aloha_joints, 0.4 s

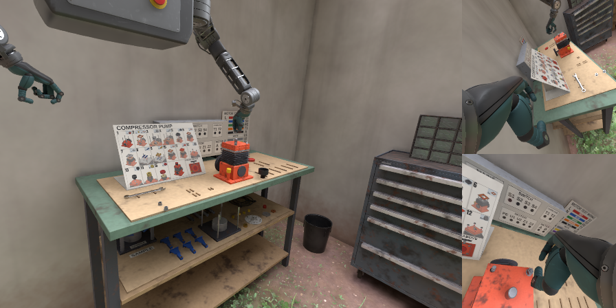R joints 94 40 137 106 135 69 35, 198 -635 243, 0 1 -100, 92 -40 0, 7, tips 17 31 106, 18 62 107, 7 44 74, -10 40 66. L joints 30 70 -56 133 75 -50 -23, 341 160 361, -1 0 -100, -26 97 0, 30, tips 15 -16 107, 16 -78 108, 6 -44 74, -10 -40 66. Torso joints 699. Base. Camera -677 209 425, 71 -66 -24, -67 -74 6
[0.518, 1.227, -0.975, 2.315, 1.301, -0.868, -0.395, 0.31, 0.015, -0.016, 0.107, 0.016, -0.078, 0.108, 0.006, -0.044, 0.074, -0.010, -0.040, 0.066, 1.639, 0.690, 2.398, 1.849, 2.348, 1.211, 0.611, 0.07, 0.017, 0.031, 0.106, 0.018, 0.062, 0.107, 0.007, 0.044, 0.074, -0.010, 0.040, 0.066, 0.699, 0.000, 0.000, 0.000]

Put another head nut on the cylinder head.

[0.518, 1.227, -0.974, 2.314, 1.302, -0.868, -0.396, 0.31, 0.015, -0.016, 0.107, 0.016, -0.078, 0.108, 0.006, -0.044, 0.074, -0.010, -0.040, 0.065, 1.685, 0.602, 2.343, 1.945, 2.279, 1.296, 0.529, 0.06, 0.017, 0.031, 0.106, 0.018, 0.062, 0.107, 0.007, 0.044, 0.073, -0.010, 0.040, 0.066, 0.699, 0.000, 0.000, 0.000]
